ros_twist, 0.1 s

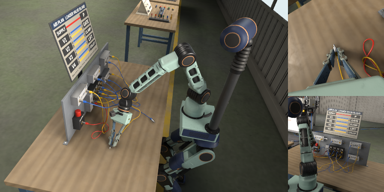R 468 338 24, 15 48 -86, 96 -28 1, 12. Base. Camera 274 1144 955, 6 -81 -59, -98 -15 11

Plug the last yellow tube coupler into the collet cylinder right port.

twist: {linear: {x: -0.002, y: -0.003, z: 0.080}, angular: {x: 0.00, y: -0.01, z: -0.07}}
gripper: {position: 0.000}
cmd_vel: {linear: {x: 0.000, y: 0.000}, angular: {z: 0.00}}
